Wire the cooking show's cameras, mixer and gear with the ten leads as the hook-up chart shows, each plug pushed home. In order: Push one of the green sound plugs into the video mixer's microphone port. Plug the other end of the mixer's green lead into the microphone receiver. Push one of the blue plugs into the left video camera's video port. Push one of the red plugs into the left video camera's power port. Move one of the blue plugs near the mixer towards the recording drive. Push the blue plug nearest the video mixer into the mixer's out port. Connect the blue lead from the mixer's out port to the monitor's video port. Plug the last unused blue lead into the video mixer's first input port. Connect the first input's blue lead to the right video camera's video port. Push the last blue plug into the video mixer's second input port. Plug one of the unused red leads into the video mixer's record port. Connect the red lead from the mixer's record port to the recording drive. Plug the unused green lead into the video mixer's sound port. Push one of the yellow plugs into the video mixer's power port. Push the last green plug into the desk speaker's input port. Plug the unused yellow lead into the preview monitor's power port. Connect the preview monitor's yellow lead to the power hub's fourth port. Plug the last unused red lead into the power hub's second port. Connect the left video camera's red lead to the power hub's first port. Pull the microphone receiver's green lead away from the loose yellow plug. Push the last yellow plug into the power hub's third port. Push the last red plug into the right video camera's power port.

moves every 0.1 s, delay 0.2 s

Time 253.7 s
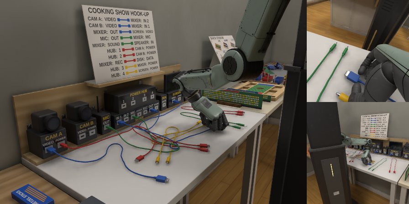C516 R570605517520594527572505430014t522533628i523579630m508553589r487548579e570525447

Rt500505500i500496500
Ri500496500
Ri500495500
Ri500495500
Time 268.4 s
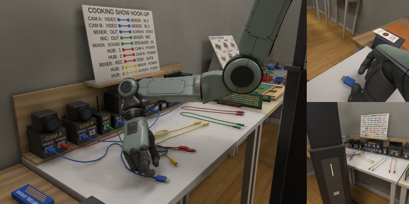C516 R502599416537593494477503403015t522533629i523581631m507552589r487548580e563528424

R504513500
R502510500
R500506500
hold
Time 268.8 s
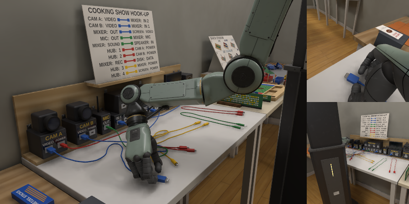C516 R504604415537593494477503403015t522533629i523581631m507552589r487548580e563528424

hold
hold
R501500499t500503500i501496500
Rt500504500i501495500
R500500500t500504500i501495500
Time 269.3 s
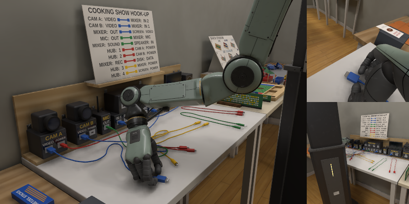C516 R504605415537593494477503403015t522533629i523581631m507552589r487548580e563528424

Ri500495500
Rt500502500i500495500
Ri500495500
Rt500498500i500499500
